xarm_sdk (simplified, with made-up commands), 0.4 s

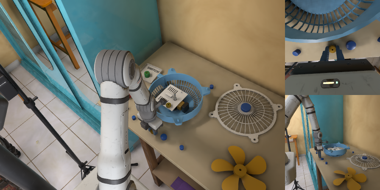R 395 192 15, 1 0 -100, 0 -100 0, 22. Camera 20 -334 1095, 36 51 -78, 68 -72 -16
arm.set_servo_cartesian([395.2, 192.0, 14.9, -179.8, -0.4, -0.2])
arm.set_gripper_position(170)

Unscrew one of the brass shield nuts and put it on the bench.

arm.set_servo_cartesian([395.3, 192.1, 13.7, -179.8, -0.3, -0.1])
arm.set_gripper_position(286)
